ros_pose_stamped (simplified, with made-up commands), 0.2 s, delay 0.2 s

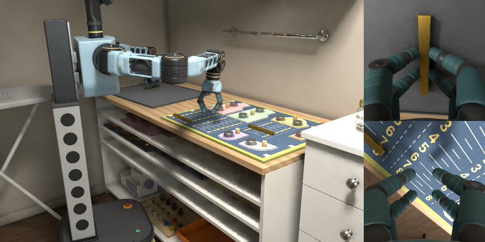R 467 -240 83, -10 6 -99, 87 -47 -12, 22, tips 18 -19 131, 19 19 131, -19 19 131, -19 -19 131. L 443 636 21, 0 0 -100, -43 90 0, 8, tips 19 12 130, 19 -12 130, -19 -12 131, -19 12 131. Base. Camera -118 -1582 506, 31 90 -31, 94 -33 -4
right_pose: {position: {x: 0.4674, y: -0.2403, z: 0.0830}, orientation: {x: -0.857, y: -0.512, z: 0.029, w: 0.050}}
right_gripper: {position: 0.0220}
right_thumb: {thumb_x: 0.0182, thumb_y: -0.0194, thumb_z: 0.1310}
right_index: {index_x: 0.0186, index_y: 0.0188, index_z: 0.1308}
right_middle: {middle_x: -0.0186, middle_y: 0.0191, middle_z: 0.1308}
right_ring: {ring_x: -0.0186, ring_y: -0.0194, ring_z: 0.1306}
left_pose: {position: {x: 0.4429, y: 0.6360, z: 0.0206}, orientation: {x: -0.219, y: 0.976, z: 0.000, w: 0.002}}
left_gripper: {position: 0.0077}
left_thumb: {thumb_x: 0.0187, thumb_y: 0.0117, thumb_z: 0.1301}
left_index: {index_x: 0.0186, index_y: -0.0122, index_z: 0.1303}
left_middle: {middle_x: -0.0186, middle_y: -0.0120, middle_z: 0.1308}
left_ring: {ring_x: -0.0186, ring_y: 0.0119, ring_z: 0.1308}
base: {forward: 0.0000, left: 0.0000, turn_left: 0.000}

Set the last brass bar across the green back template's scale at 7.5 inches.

right_pose: {position: {x: 0.4678, y: -0.2399, z: 0.0831}, orientation: {x: -0.857, y: -0.512, z: 0.029, w: 0.050}}
right_index: {index_x: 0.0186, index_y: 0.0196, index_z: 0.1308}
right_middle: {middle_x: -0.0186, middle_y: 0.0194, middle_z: 0.1308}
right_ring: {ring_x: -0.0186, ring_y: -0.0197, ring_z: 0.1307}
left_pose: {position: {x: 0.4432, y: 0.6343, z: 0.0529}, orientation: {x: -0.214, y: 0.977, z: -0.001, w: 0.000}}
left_gripper: {position: 0.0000}
left_thumb: {thumb_x: 0.0187, thumb_y: -0.0138, thumb_z: 0.1147}
left_index: {index_x: 0.0186, index_y: 0.0253, index_z: 0.1027}
left_middle: {middle_x: -0.0186, middle_y: 0.0265, middle_z: 0.1022}
left_ring: {ring_x: -0.0186, ring_y: -0.0266, ring_z: 0.1026}
base: {forward: 0.0000, left: -0.0003, turn_left: -0.001}
